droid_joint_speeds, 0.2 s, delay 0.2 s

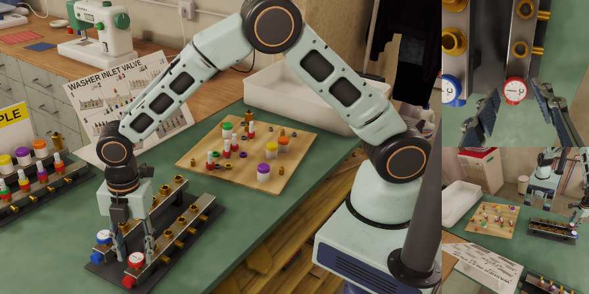R joints -41 40 2 93 -1 47 103, 424 360 88, -1 0 -100, -86 -51 1, 51. Torso joints 438. Base. Camera -152 758 765, 54 -66 -52, -78 -63 -1

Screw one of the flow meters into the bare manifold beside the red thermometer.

[0.48, -0.25, 0.21, 0.23, -0.16, 0.03, -1.17, 0.63, 0.000, 0.000, 0.000, 0.00]
